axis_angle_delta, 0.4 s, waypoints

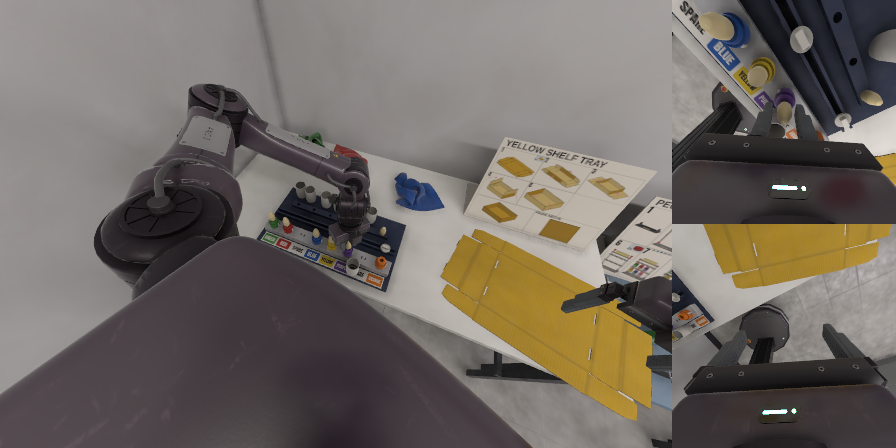R 452 -239 1140, 0 0 -100, 0 -100 0, 110. L 375 256 898, 0 0 -100, 95 -32 0, 31. Base. Head 44 57. Camera 106 49 1542, 39 38 -84, 69 -72 0

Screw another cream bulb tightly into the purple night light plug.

right position: 0.0 0.0 0.0
left position: 0.1 0.0 0.0; rotation: 0.00 0.00 1.00 28.6
base: 0.0 0.0 0.0
head: -0.1 0.0
